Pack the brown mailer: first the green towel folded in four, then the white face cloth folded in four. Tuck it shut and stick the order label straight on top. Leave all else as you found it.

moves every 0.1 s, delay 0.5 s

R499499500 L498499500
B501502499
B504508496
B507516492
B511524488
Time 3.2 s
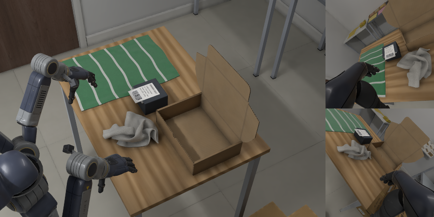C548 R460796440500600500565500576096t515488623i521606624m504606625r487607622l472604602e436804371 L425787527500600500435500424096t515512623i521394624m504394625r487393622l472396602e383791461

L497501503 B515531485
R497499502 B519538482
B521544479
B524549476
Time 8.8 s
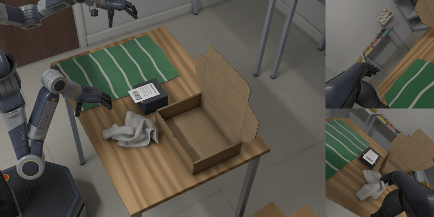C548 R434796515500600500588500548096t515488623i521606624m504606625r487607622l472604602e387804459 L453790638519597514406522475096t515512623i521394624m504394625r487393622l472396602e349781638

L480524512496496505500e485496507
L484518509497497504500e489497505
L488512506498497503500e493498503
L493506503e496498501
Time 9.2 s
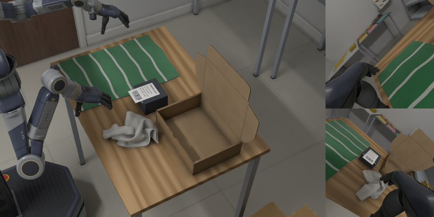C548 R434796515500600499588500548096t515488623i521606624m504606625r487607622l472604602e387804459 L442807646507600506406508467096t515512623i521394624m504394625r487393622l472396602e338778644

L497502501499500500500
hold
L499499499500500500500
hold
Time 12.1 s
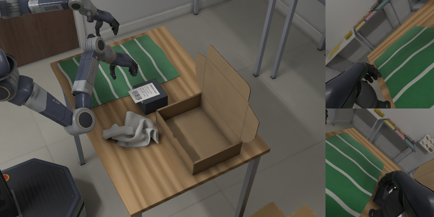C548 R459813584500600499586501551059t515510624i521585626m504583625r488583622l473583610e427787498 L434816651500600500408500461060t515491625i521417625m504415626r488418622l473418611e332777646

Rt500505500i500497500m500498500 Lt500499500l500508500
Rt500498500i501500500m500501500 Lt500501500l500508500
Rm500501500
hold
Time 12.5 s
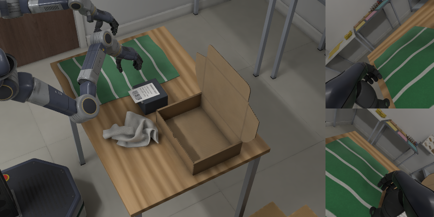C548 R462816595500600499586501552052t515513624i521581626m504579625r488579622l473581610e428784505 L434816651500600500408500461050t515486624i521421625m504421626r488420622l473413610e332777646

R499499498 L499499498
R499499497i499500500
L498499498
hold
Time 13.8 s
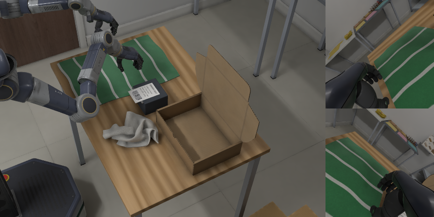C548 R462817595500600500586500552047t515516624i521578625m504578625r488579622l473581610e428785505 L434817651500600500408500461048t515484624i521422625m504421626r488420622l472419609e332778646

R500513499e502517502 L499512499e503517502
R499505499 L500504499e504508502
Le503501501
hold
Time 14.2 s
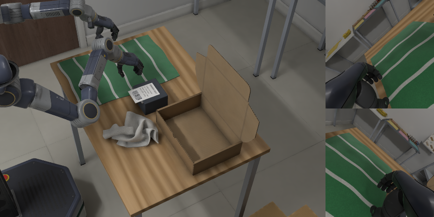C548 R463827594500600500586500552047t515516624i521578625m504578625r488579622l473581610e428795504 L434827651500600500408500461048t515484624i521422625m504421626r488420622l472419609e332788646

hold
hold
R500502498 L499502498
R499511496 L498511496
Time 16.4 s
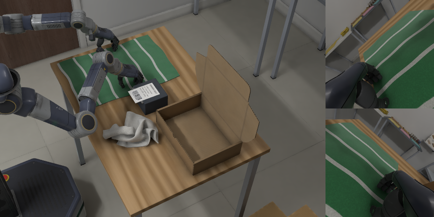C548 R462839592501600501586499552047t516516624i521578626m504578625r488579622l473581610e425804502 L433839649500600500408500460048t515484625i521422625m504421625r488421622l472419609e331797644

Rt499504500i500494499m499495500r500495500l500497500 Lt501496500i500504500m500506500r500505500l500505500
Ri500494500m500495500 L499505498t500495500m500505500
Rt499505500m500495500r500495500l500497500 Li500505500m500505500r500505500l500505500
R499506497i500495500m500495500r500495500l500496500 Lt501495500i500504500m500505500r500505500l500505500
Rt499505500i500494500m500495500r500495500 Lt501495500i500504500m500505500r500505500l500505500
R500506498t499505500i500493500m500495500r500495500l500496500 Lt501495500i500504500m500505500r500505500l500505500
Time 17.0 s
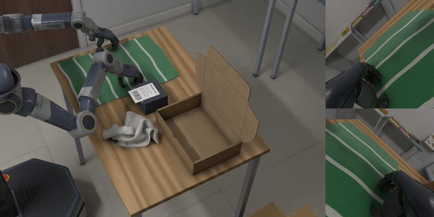C548 R462839592501600501586499552047t516516624i521578626m504578625r488578622l473580610e425804502 L433839649500600501408500460047t515485624i521422625m504422625r488421622l472420609e331797644

Rt499505500i500494500m500495500r500495500l500496500 L498504499t501494500i500504500m500505500r500505500l500505500
Rt499506499i500493499m500495500r500495500l500496500 Lt501494500i500504500m500505500r500505500l500505500
R499505498t500506499i500493499m500495500r500495500l500496500 L499504499t501494499i500504500m500505500r500505500l500505500
Rt500506499i500493499m500495500r500495500l500495500 Lt500493499i500504500m500505500r500505500l500505500
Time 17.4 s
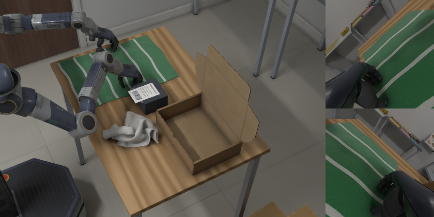C548 R462839592501600501586499552039t516518625i521572626m504572625r488571622l473575610e425804502 L433839649500600500408500460040t514482625i521427625m504428625r488428622l472427609e331797644

Rt500505500i500495500m500496500r500495500l500495500 Li500505500m500504500r500505500l500505500
R499506498i500496500m500496500r500495500l500494500 Lt500495500m500504500r500505500l501505500
Rt500505500i500495500m500496500r500495500l500494500 L499505499t500496500i500505500m500504500r500505500l501505500
Rt500506500i500495500m500496501r500495500l500494500 Lt500496500i500505500m500504500r500505500l500505500
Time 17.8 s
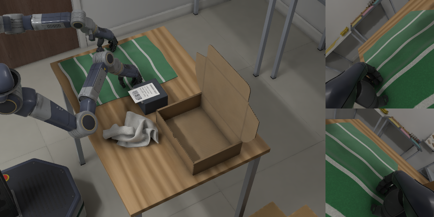C548 R462839592500600500586499552029t515521624i521565625m504566625r488565622l472571610e425804502 L433839648500600500408500460031t515478625i521431625m504433625r488435622l472433609e331797644

Rt500506500i500495500m500496501r500495500l500494500 Lt500495500i500505500m500504500r500505500l500505500
Rt500507500i500494500m500496500r500495500l500494500 Lt501494500i500505500m500504500r500505500l500505500
R499506499t500507500i500494500m500495500r500495500l500494500 Lt501494500i500506500m500504500r500505500l500505500
Rt500508500i500493500m499495500r500494500l500494500 L498504500t501493500i500506500m500504501r500505500l500505500
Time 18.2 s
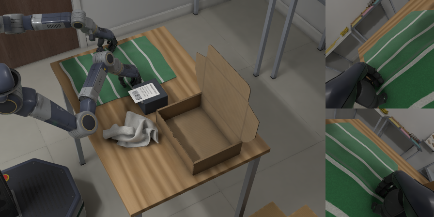C548 R462839592501600501586499552022t515524624i521561626m504561625r488559622l472564610e425804502 L433839648500600500408500460022t515473624i521436625m504437625r488441622l473439609e331797644

Rt500503499i500493499m499495500r500494500l501494500 Lt501492499i500507499m500505500r500505500l500505500
R499505498i500492498m500494500l501495499 L499505500t500491499i500508499m500506500r500505500l500504500
Rm500494499 Lt500497499i500508499m500504499
Rm500493499 Lt500490497i500505498r500500499l501499500
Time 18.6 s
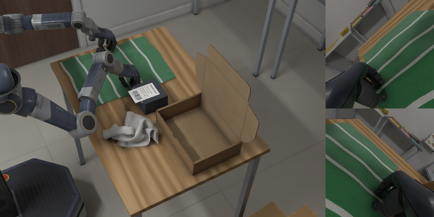C548 R462839592500600501586499552013t515528625i521555626m505557625r488553622l472556610e425804502 L433839648500600500408500460014t514470625i521441626m504441625r488447622l472445609e331797644

Rt500512498i499495498m500498498 Lt502480494i499510496m500505498r500500499l501500500
Rt501522494i498490496m501496497 L497504499t503471489i498513493m500508496
R499505498t503531490i498485494m501494496 Lt503471488i498515493
Rt503530489i498484493 Li499515494
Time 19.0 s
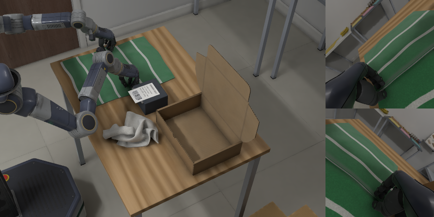C548 R462839592500600500586499552009t515527625i522550626m504552626r488547622l473549609e425804502 L434839649500600500408500460007t515467625i521446626m504445626r488452622l472450609e331797644

L499504500t504474489
Ri501484493m501493497 L498505500
Lr500501500
Rt503528489 L499505499
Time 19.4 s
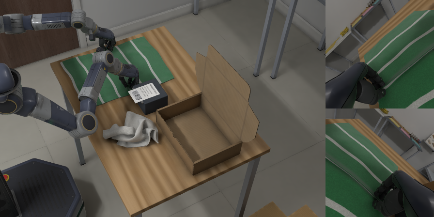C548 R462839592500600500586500552004t514531624i520550625m504551625r488547622l473549609e425804502 L433839648500600500408500460002t514462624i520446625m504446625r488451622l473450609e331797644

hold
hold
R499499499 L499498499
R499492500 L499492498
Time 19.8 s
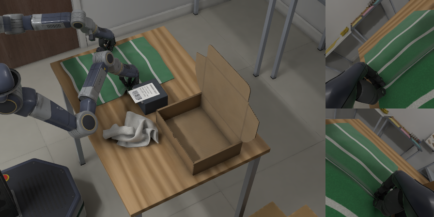C548 R462839592500600500586500552003t515532624i520550625m505550625r488547622l473549609e425804502 L433839648500600500408500460001t515462624i522446626m504446625r487451622l473450609e331797644

R499487500m500492496 L500486498
R499484500 L500483498r500501500
R498489499 L499489498
R499495499 L499496498
hold
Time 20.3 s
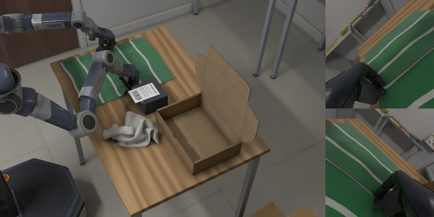C548 R462838592500600500586500552001t514534624i520550626m505550625r488547622l473549609e426804502 L433838648499600500408499460001t515462624i522446626m504446625r487452622l473450609e331797644

hold
R499500499
hold
R500494500501499499500 L499493499501500499500
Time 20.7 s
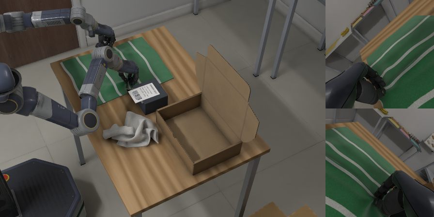C548 R462833592500600500586500552001t514534624i520550626m505550625r488547622l473549609e427802503 L433834648499600500408499460001t515462624i522446626m504446625r487452622l473450609e332795645

R503484501501498499500 L499484499501498498500
R506471503502497498500 L498471500502496497500e501490506
R508459506503495496500 L498458500503495496500e503485509
R509451508503493495500 L497451500503494496500e505483509
R510450508503493495500 L497450500503493496500e507483508
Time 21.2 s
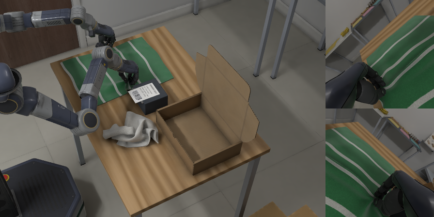C548 R462833593500600500586500552001t514534624i520550626m505550625r488547622l473549609e427802503 L433834648499600500408499460001t515462624i522446626m504446625r487452622l473450609e332795645

R510452511503493495500 L497452502503493495500e507482508
R510455516504492495500 L496455504504492495500e506482508
R509459521505490495500t503526490 L495458508505491495500e505483507
R509463526505489495500 L493462511505490495500e504485505
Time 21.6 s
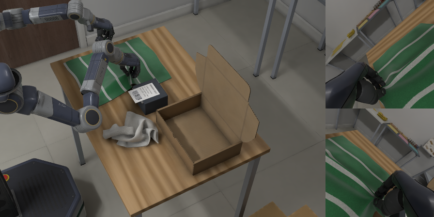C548 R465819595505600503582494557001t514534624i520550626m505550625r488547622l473549609e432795505 L433819648505600504411506455001t515462624i522446626m504446625r487452622l473450609e332789648

R509466531506489494500 L492466513505489494500e503487504
R509469535507488494500 L491469517506488494500e501489504
R510471538507487493500 L490472519507487494500e500488504
R510472540508487493500 L490473519507487494500e500488504
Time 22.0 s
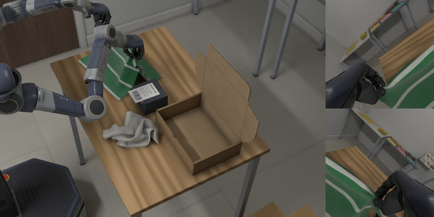C548 R470798602511599509574485566001t515534624i520550626m505550625r488547622l473549609e436785510 L432798650511599510418515445001t515462624i522446626m504446625r487452622l473450609e335782652

R508476535507489494500 L491476516506488495500e500489504
R506482526505491495500 L493481512504491496500
R504488515504495497500 L496488507503494497500
R502495505 L498495502
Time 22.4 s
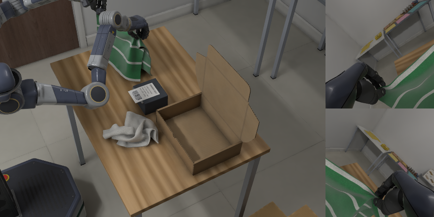C548 R474784617516597520559474576001t515535624i520551626m505551626r488547622l473549609e437775519 L429784658517596521430527433001t515462624i522446626m504446625r487452622l473450609e334776653

Lm500508497
hold
hold
R499500498 Li498516493m501508496l500501500
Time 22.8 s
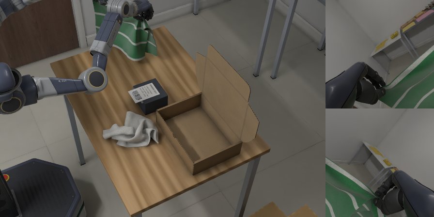C548 R478774632520593531544464582001t516535624i520551626m505551626r488547622l473549609e435768527 L425775665520593531444537426001t515462624i522446626m504446625r487452622l473450609e334773655

Lt504474489
hold
hold
R498506496500499500500 L498505496
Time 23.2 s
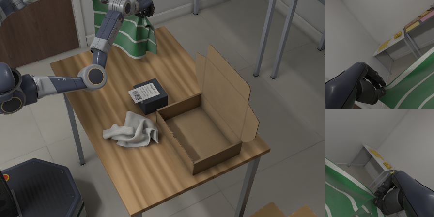C548 R478774633520593532544463582001t516535624i520551626m505551626r488547622l473549609e435768527 L425774666520593532445538425001t514462624i522446626m503446626r487452622l473450609e335773655

R496514494 L496514494
R494523490 L494523490
R492530486 L492529487
R489532481499500501500e500526479 L489532482499500501500e490519494
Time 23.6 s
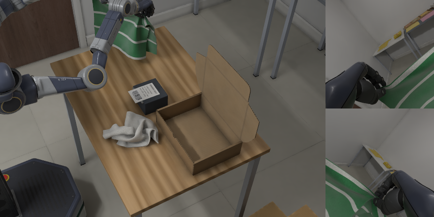C548 R478774633520593532544463582001t516535624i520551626m505551626r488547622l473549609e435768527 L425774666520593532445538425001t515462624i524447626m504446626r487452622l473451609e334773655

R486530476498500501500e500525477 L486531477498500502500e490518494
R483529472498500501500e497526475 L483530473498500502500e491519493
R482530471498500502500 L481529471497500502500e491519492
R482529471497500502500 L481529471497500502500e491519491
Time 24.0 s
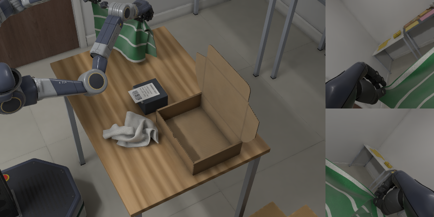C548 R476782630520593532543463582001t516535624i520551626m505551626r488547622l473549609e435777522 L424782663520592532445538425001t515462624i524447626m504446626r487452622l473451609e331780653

R481529470496500502500 L482529471497500502500e491519490
R481529471497500502500 L482529471497500502500e491518489
R482530471497500502500 L481529471497500502500e491518488
R482529471497500502500 L481529471497500502500e491517489
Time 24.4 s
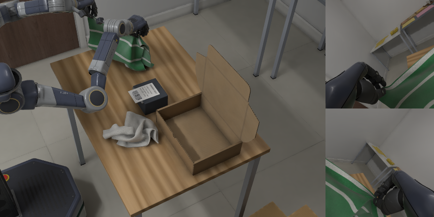C548 R470796620519594530544465583001t516535624i520551626m505551626r488547622l473549609e434789510 L417796653519594530444535425001t515462624i524447626m504446626r487452622l473451609e327788650

R481529470497499502500 L481529471497500502500e491515489
R482529470497499502500 L481530471498500503500e491514488
R482529471497500502500 L482530471498500502500e491513488
R482529472497500502500 L482529472497500502500e491512489
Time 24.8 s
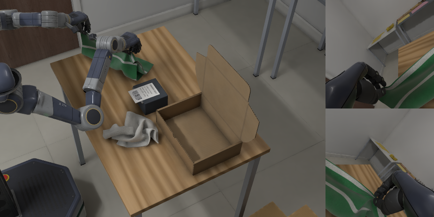C548 R462809607516595526545470584001t516535624i520551626m505551626r488547622l473549609e429800499 L409809640516595525443530423001t515462624i524447626m504446626r487452622l473451609e322797645

R482528474497500502500 L482527473497500502500e493510491
R485523477 L485523477
R488518481498500501500 L488518482499500501500
R492512487 L492512488
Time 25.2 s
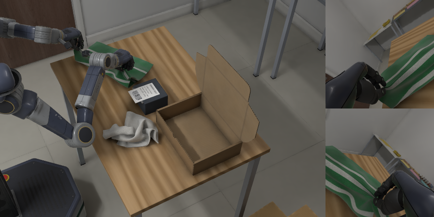C548 R454822594513597522545474585001t516535624i520551626m505551626r488547622l473549609e419811488 L401823627513597522443526422001t515462624i524447626m504446626r487452622l473451609e317803639

R495508493 L495508492499500501500
L497504496
R499501498
hold
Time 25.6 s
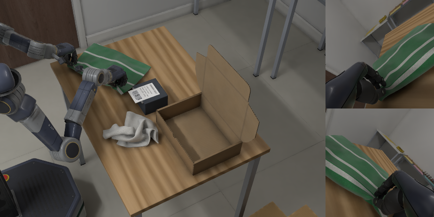C548 R447834583511598519546478586001t516535624i520551626m505551626r488547622l473549609e406819481 L394834616512597519442522421001t515462624i524447626m504446626r487452622l473451609e315806636

hold
hold
R500498500t502523491i500484493m499493496r500502500l499501501 L499499500t502476490i496513494m501506497r500499500l499498500
R500497500t501511496i501498499m499503499r499507500l498507501 L499497500t501489496i497504498m500498499r500492500l498492501
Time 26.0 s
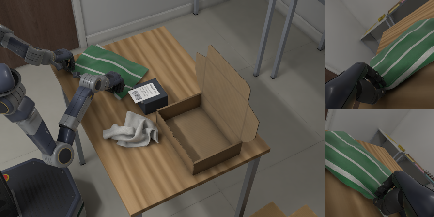C548 R445837581511598518546479586001t516535624i520551626m505551626r488547622l473549609e403820480 L392837613511598518442521421000t515462624i524447626m504446625r487452622l473451609e315807636

R499497499t500496500i502511500m499511500r499517501l499518501 Lt500506500i497490500m500488500r500485500l499481501
R499497499t500489501i503516500m500517501r500518500l500520500 L500497499t500514500i498485500m500488499r500483500l500480500
R499497499t500487501i502517500m501517500r501512500l501514499 Lt501516500i498484499m500487500r501489500
R499497499t500491501i501511500m500510500r501509499l501507499 L499497499t500511500i499491499m500493500r500491500l501494499
R499496499t500497500i500503499m500503499 L499496499t500503500i500498499l501497499
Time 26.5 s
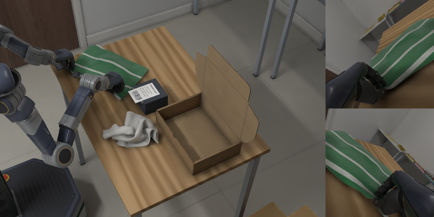C548 R445836580511598518546479586001t515535624i518552626m504551625r488548622l472550609e404820480 L392837613511598518442521421001t515462624i524446626m504446625r487451622l472450609e315807636

R499493500 L499493500i500501500
R499485500 L500485500m500501500
R499478500500501500500t500499500i500501500m500501500r500501500l500502500 L501478500500501500500t500501500i500499500m500499500l500499500
R497480499499504501500 L505480503500505501500t500501500
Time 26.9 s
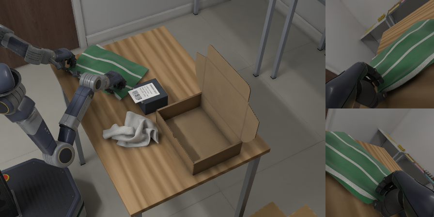C548 R445835580511598518546479586028t515525624i521569626m504569626r488566622l472570609e404820480 L393836613511598518442521421029t515475624i521431625m504432625r488434622l472430610e315807635

R495485499499507502500t500498500i500503500m500502500r500502500l500503500 L510485507499510502500t500502500i500498500m500498500r500498500l500498500
R493491499498510502500i500502500 L514491510498514503500
R491496500497511503500t500497500i500503500m500503500r500503500l500503500 L517496512498517503500t500503500i500497500m500498500r500497499l500497500e489481516
R491498500497512503500 L518498513498518503500m500498500e489479517
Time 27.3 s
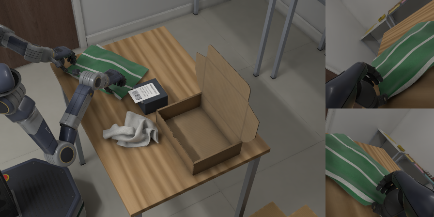C548 R445831580511598518546479586030t515524624i521569625m504570625r488570621l472571609e408818481 L393831614511598518442521421030t515476624i521431625m504430625r487430622l473428609e317808635

R492498499497512503500t500497500i500503500m500503500r500503500l500503500 L519499513498518503500t500503500i500497500m500497500r500497500l500497500e491480515
R492498499498512503500 L519499513498518503500
R491499499498513503500t500497500i500503500m500503500r500503500l500503500 L519498513498518503500t500503500i500497500m500497500r500497500l500497500
R491499499497513503500 L519498513498518503500
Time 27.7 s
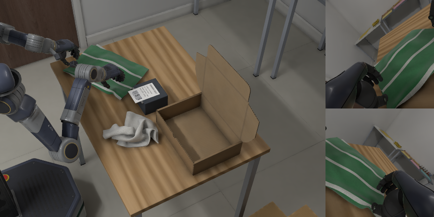C548 R443825580510599514557483580034t515522624i521572625m504571625r488572621l472574609e410817485 L398825617510599514429517432034t515478624i521429625m504428625r487428622l473426609e315802640

R492498499497512503500t500497500i500503500m500503500r500503500l501502500e509494514 L519498513498518503500t500503500i500497500m500497500r500497500l500497500
R492499499497512503500 L519499513497518503500
R491499500497512503500t500497500i500502500m500502500r500502500l500502500 L519499512497518503500t500503500i500498500m500498500r500497500l500497500
R491500501497512503500 L518499510498518503500
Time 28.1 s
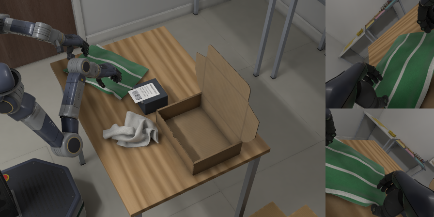C548 R440825580507599509572489569040t515519624i521575625m504575625r488575622l472578609e411817490 L406825623507599508412511454040t515480624i521426625m504425625r487425622l472423609e313793646

R492500503498513503500i500502500m500502500r500502500l500502500 L518499509499518502500t500502500i500498500m500498500l500498500
R492501505498513502500 L518500506499518501500
R492502507498512501500t500499500 L518501504499518501500t500502500r500499500l500499500
R492502508499512500500l500501500 L517502502499518501500
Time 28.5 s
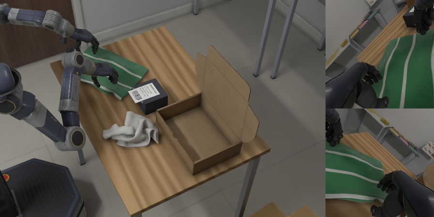C548 R436824580504600504584495554046t515516624i521578625m504578625r488578622l473580609e414815497 L415825629503600503402504480046t515483624i521422625m504422625r487422622l472420609e315784651

R492503510499513500500t500498500i500501500r500501500 L516502501499518501500i500499500m500499500
R492503511499513500500 L516503499499519500500
R492503511499513500500m500501500l500501500 L516503499499519500500r500499500l500499500e524499497
R492504511499512500500 L516504499500518500500e527498496
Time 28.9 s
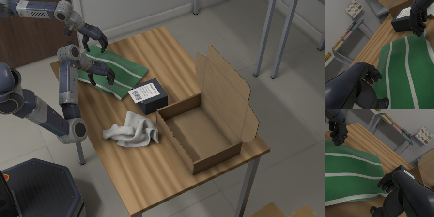C548 R432825582500600500593500536050t515515624i521580625m504580625r488580621l473582609e414813505 L423825633500600500400500507050t515485624i521421625m504420625r487420621l472418609e322780654

R493503511499512500500i500501500r500501500 L516503499500518500500t500501500i500499500m500499500e528499494
R493503509499511500500 L514503498499516500500
R494500510500509500500e485500519 L512502499500513500500
R495501509500508500500t501499500m500501500l500501500e465512520 L511502499500513500500r500499500l500499500
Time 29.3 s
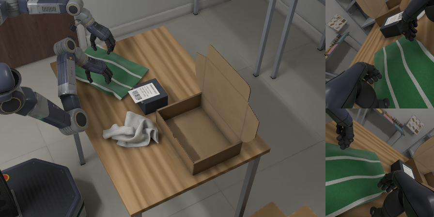C548 R429826587500600498599500517052t514513624i521580625m504580625r488581621l472583609e413810515 L431826633499600498406500535052t515487624i521420625m504420625r487420621l472417609e332779653

R494504507499510500500e455513522 L513502499500515501500
R493505507498512499500e460506522 L515502499500516501500
R494504507499510499500e473499518 L513501499499514500500
R495503505499507500500e484498513 L509501499499510500500
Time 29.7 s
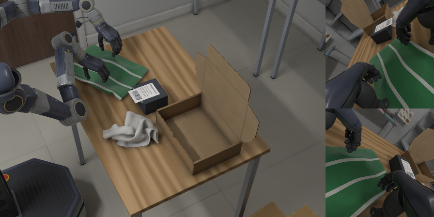C548 R426828592500600497600500499053t514513624i521581625m504581625r488582621l472583609e410809524 L438828633498600497418500557053t515487624i521419625m504419625r487419621l472417609e343779650

R497500502e492498507 L504500498500505500500
R499499500
L499499499
hold
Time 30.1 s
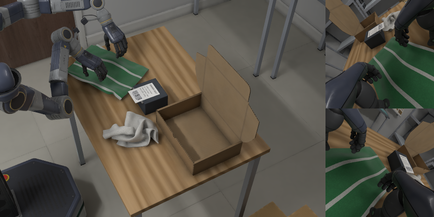C548 R423829596499600495599500484054t515512624i521581625m504582625r488582621l472584609e393812532 L444829633496600497433499574054t515488624i521419625m504419625r487418621l472416609e356776646

R500501498 L500501499
R502510497 L501510498
R504518496 L503518497501499500500
R504519496501499500500 L503518497
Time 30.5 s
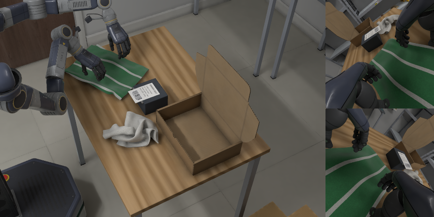C548 R422830597499600495598500479054t515512624i521581625m504582625r488582621l472584609e391811534 L445829633496600497439500579054t515488624i521419625m504419625r487418621l472416609e359776644

R503515496 L502514497500499500500
R501509498 L500509498
R500506499 L499506498
hold
